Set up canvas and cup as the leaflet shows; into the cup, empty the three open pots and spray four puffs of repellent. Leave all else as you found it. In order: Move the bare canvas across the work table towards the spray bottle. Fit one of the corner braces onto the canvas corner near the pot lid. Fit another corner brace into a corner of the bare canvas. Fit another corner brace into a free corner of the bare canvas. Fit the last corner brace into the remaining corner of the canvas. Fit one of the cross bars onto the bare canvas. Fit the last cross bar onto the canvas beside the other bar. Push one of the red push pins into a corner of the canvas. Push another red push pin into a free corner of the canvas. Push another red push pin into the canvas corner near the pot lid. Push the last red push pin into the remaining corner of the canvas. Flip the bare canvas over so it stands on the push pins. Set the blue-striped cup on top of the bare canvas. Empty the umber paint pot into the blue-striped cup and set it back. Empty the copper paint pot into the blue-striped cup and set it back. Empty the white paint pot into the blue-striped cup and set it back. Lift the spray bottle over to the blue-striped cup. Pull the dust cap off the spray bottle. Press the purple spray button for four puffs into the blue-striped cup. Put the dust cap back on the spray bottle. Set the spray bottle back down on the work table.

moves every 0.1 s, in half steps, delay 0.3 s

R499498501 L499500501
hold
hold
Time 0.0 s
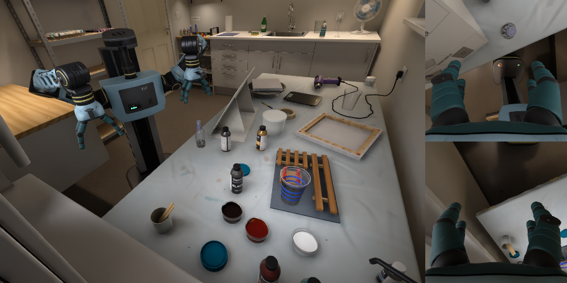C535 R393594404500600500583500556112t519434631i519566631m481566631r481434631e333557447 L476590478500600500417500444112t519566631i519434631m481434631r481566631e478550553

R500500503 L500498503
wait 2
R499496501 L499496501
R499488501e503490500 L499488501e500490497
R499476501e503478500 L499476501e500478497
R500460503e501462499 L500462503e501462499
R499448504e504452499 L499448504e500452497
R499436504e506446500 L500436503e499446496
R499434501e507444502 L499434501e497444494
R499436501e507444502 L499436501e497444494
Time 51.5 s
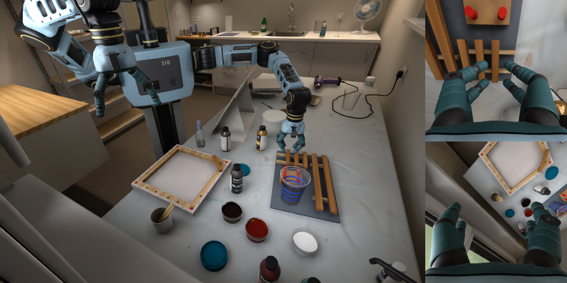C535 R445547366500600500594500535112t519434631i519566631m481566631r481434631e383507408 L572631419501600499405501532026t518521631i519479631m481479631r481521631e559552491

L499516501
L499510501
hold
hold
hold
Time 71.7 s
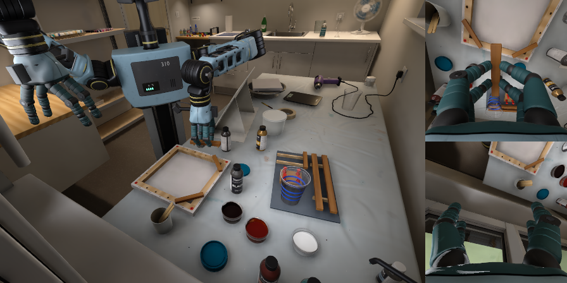C535 R413548353500600500599500483112t519434631i519566631m481566631r481434631e363510409 L485594388501600499529500596008t519512630i519487631m481487631r481511630e533534450

L397514495499550501500
L400516497499550501500e430512462
L401522502500548500500e428514467
L404532504500548500500e428518469
L404548510500548500500e430530471
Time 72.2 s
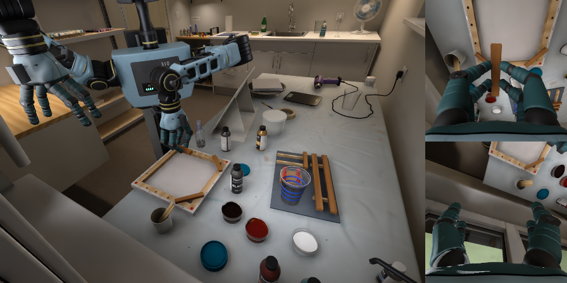C535 R412548353500600500599500483112t519434631i519566631m481566631r481434631e363510409 L463597387501600499560500580008t519512630i519487631m481487631r481511630e520536441

L404564516499548501500e430534474
L405578523499548501500
L409584527499548501500
L419582529500544500500
L430572526500538500500
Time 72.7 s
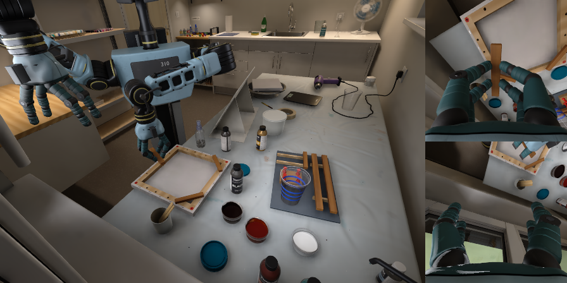C535 R412548353500600500599500483112t519434631i519566631m481566631r481434631e363510409 L443606388501600499584499555008t519512630i519487631m481487631r481511630e505541434

L446556522499530501500
L462540515499522501500
L479522510
hold
hold
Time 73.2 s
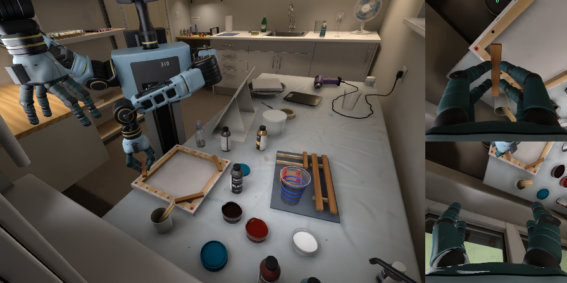C535 R412548353500600500599500483112t519434631i519566631m481566631r481434631e363510409 L427622393501600499596499528008t519512630i519487631m481487631r481511630e491551431

Lt500467478i500549450m500548452
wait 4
L504500504
hold
L504500504
hold
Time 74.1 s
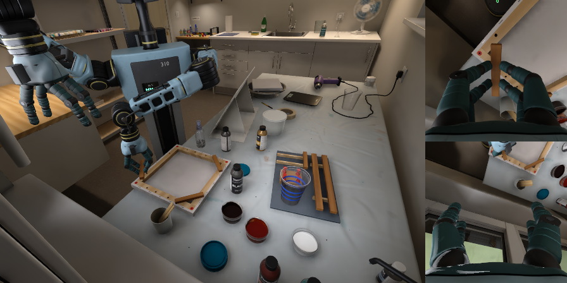C535 R412548353500600500599500483112t519434631i519566631m481566631r481434631e363510409 L425623393501600499597499525008t519512630i519487631m481487630r481511630e490552431

hold
L498522510
L497546517500500503500
L494566523499498504500
L495568521497498506500e503530500
L497556517e497524500
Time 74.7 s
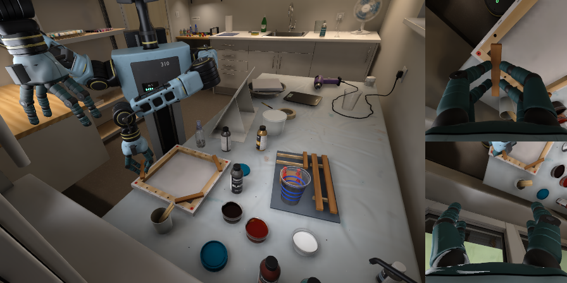C535 R412548353500600500599500483112t519434631i519566631m481566631r481434631e363510409 L426624394501600499597500526008t519512630i519487631m481487630r481511630e490552431

L500540511e499514501
L500526506
L501520504
L501518501
L501518501
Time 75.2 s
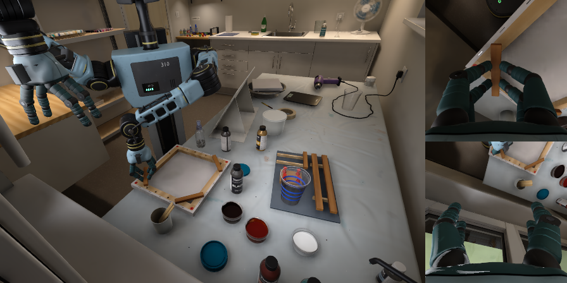C535 R412548353500600500599500483112t519434631i519566631m481566631r481434631e363510409 L425637397499600498596502526008t519512630i519487631m481487630r481511630e490557431

L501512501
hold
hold
hold
L501510501
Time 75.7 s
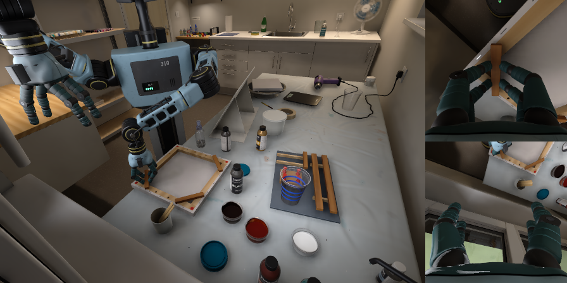C535 R412548353500600500599500483112t519434631i519566631m481566631r481434631e363510409 L425640397498600498596502526008t519512630i519487631m481487630r481512631e490559432

L501516501
L501522501
L501524501
Lt500466474i500548453m500547454r500453453
hold
L503516503
